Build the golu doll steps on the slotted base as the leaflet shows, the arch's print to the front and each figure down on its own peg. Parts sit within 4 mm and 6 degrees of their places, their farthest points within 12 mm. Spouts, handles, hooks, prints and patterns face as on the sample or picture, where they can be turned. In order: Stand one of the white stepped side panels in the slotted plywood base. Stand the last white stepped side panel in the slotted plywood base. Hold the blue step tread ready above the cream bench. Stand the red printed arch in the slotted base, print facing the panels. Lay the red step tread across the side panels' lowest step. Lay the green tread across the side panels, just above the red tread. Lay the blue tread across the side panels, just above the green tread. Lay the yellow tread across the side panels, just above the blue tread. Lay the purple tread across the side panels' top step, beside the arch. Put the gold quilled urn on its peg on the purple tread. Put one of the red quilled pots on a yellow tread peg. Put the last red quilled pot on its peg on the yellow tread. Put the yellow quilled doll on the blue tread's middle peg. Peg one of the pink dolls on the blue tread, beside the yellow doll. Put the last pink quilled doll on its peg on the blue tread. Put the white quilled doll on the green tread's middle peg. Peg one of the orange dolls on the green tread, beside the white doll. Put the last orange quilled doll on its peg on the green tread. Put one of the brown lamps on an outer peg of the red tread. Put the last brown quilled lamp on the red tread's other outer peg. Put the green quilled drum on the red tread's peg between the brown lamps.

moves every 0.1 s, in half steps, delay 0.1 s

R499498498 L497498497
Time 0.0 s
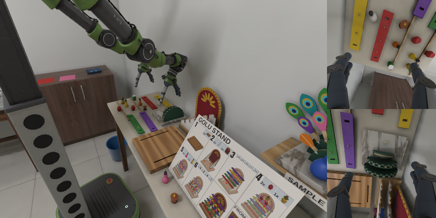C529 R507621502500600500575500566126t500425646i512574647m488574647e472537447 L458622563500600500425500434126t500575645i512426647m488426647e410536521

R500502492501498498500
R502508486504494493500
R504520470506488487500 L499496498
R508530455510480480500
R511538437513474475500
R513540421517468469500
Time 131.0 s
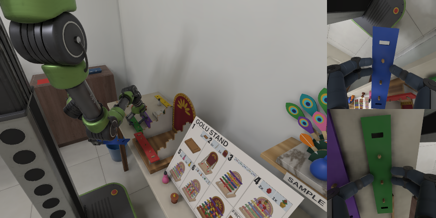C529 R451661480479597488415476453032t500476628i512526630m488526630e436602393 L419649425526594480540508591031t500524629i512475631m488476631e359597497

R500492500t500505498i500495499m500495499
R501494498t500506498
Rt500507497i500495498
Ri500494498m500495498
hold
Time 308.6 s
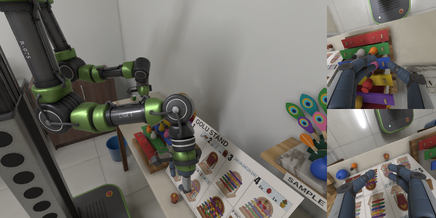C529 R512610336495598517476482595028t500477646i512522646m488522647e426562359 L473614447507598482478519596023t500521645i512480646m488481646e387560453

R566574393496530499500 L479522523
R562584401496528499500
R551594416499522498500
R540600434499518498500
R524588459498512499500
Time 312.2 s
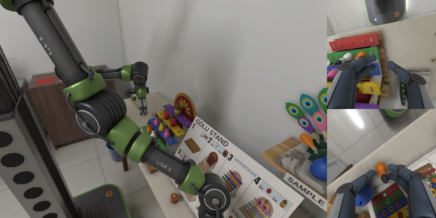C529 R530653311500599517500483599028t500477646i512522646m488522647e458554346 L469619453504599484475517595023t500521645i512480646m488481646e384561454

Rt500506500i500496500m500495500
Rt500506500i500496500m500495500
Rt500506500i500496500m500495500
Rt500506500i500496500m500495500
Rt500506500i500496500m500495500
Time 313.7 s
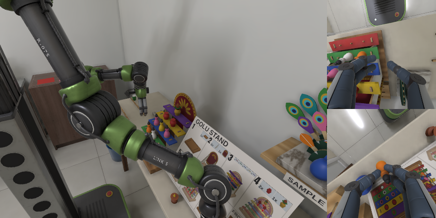C529 R529644312500599516500484599003t500491645i512514646m488510646e454556348 L469619453504599484475517596023t500521645i512480646m488481646e384561454

R464404588500482500500t500506498m500496499
R457414605500478500500i500493497m500495498
R452424616500476500500i500492497
R451434621500476500500t500506497
R450442625502474501500
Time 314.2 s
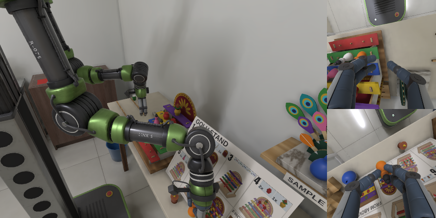C529 R522626330498599515487484598002t500492645i512513646m488510646e438561356 L469619453504599484475517595023t500521645i512480646m488481646e384561454

R447448627502474501500
R447452629502472501500
R446458631502472501500
R448462633502472501500
R448466633502474501500
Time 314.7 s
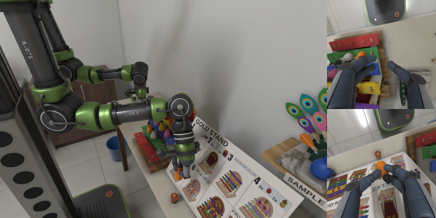C529 R512616356495599515469484594002t500492644i512513646m488509646e424562359 L469619453504599484475517596023t500521645i512480646m488481646e384561454

R447472635502474501500
R445478634501472502500
R445484636502472501500
R445492636502472501500
R445506634502472501500
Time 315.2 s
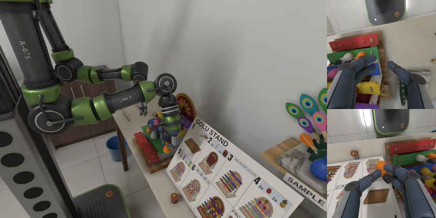C529 R502611383492599513452484586002t500492644i512513646m488509646e419562358 L469619453504599484475517595023t500521645i512480646m488481646e384561454

R448520631502472501500
R455542614501476502500
R463560592502482501500
R476566560502488501500t500505498i500491496
R485558531
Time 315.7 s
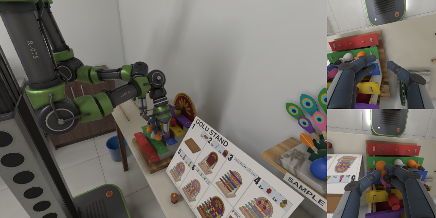C529 R493618406490599512438484577002t500492644i512513646m488509646e421562358 L469619453504599484475517595023t500521645i512480646m488481646e384561454

R493538512
Rt500504499i500492497m500497499
Rt500503499i500493497m500498499
hold
Rm500498500
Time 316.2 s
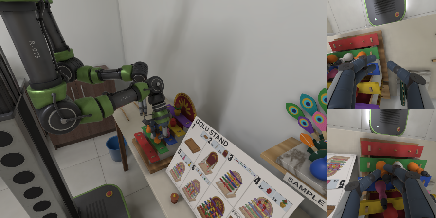C529 R492624409489599513437484576003t500491645i512513646m488509646e422562358 L469619453504599484475517595023t500521645i512480646m488481646e384561454

hold
R500500500502500499500
R500500500505500495500
R502500499508500492500
R502500499511500490500
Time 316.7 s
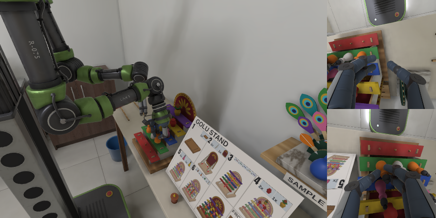C529 R492624409491599514437483576003t500491645i512513646m488509646e422562358 L469619453504599484475517595023t500521645i512480646m488481646e384561454

R502500499511500490500
hold
hold
hold
hold
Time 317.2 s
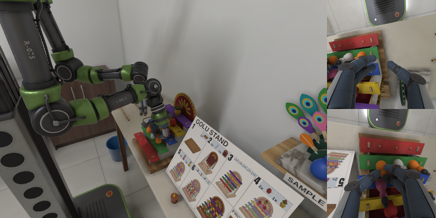C529 R493625409495598519436482575003t500491645i512513646m488509646e419562355 L469619453504599484475517595023t500521645i512480646m488481646e384561454

hold
hold
R498500499
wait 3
R498506499
R497512497
R497516497
R497516497
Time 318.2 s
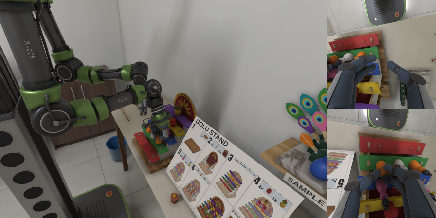C529 R493626409495598519436482575003t500491645i512513646m488509646e419562355 L469619453504599484475517595023t500521645i512480646m488481646e384561454

R498516499
R498514499
R498510499
hold
hold
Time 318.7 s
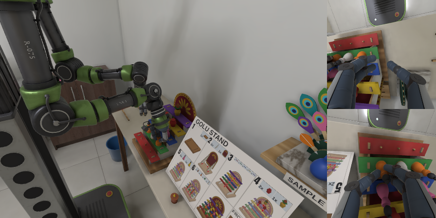C529 R493629409495598519436482575003t500491645i512513646m488509646e419562355 L469619453504599484475517595023t500521645i512480646m488481646e384561454

hold
Rt500502500i500497499m500499500
Rt500499500i500499500m500499500
Rt500498500i500502500m500502500
Rt500497500i500503500m500503500
Rt500496500i500504500m500504500
Rt500491500i500508500m500509500
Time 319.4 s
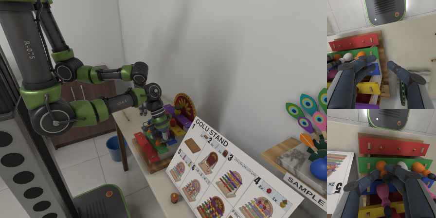C529 R493629409495598519436482575006t500489645i512515646m488511647e419562355 L469619453504599484475517595023t500521645i512480646m488481646e384561454

Ri500506500
Ri500502500m500505500
hold
Rt500499500
R498492501 L498500508t500509500i500491500m500490500
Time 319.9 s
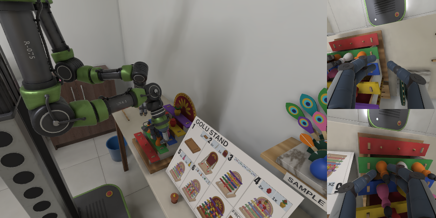C529 R493629409495598519436482575022t500480645i512520646m488519647e419562355 L469619453504599484475517595023t500521645i512480646m488481646e384561454

R498478501 L496500524502500501500t500510500i500490500m500489500
R498458501 L492502552
R498440499 L489504586504500501500m500496500
R499424498 L486506612
R501410496 L485508633504500501500
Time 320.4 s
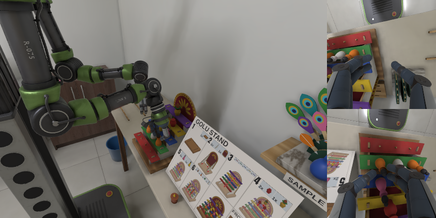C529 R493623409495598520436482575022t500480645i512520646m488519647e418562355 L468620462504599485475515596043t500531645i512470646m488470647e384561455

R505410491 L483510640504500501500
R510420480 L482512644506500502500
R518450465 L484514645
R526486449 L484516645506500500500
R534524437 L484520643506500500500
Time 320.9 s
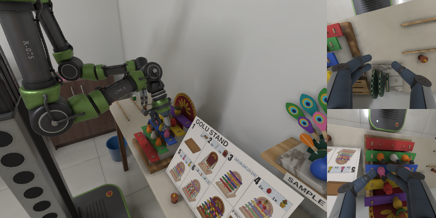C529 R495608405495598520436482575022t500480645i512520646m488519647e418562355 L465622491503599487475514596043t500531645i512470646m488470647e384561459

R538552429 L483526642506500502500
R534562435 L483536640506500502500
R526556449 L484548637506500502500
R516538465 L486566622
R507520481 L488582600506500500500
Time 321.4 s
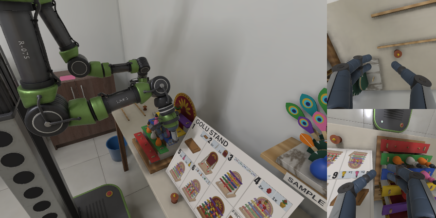C529 R502617393495598520436482575022t500480645i512520646m488519647e417562356 L462630519502599489475511596043t500531645i512470646m488470647e389559466

L492586570
L495576540
L497554518
hold
hold
